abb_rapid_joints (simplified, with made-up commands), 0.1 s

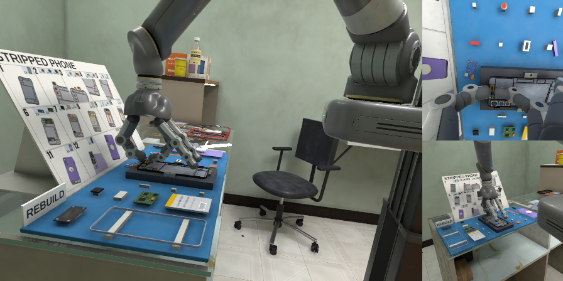R joints -60 55 -52 103 38 62 131, 559 206 37, -3 -1 -100, -96 -26 3, 7, tips 0 -16 158, 30 123 158, 0 14 160, -30 123 158. Torso joints 906. Base. Camera 192 749 240, 34 -92 -21, -93 -37 10
MoveAbsJ [-60.4,55.3,-51.8,102.8,37.9,62.1,130.9], v10, fine, tool0;
g_MoveTo 6.8;
Set_thumb [0.0,-16.1,157.6];
Set_index [30.3,123.3,158.2];
Set_middle [0.0,14.0,160.1];
Set_ring [-30.3,123.5,157.6];
Set_torso [905.6];
Set_base [0.0,0.0,0.0];

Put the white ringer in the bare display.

MoveAbsJ [-60.4,55.2,-51.8,103.0,37.8,62.0,130.8], v10, fine, tool0;
g_MoveTo 7.1;
Set_thumb [0.0,-16.7,157.8];
Set_index [30.3,124.3,156.8];
Set_middle [0.0,13.6,160.0];
Set_ring [-30.3,124.0,156.9];
Set_base [0.1,0.0,0.0];
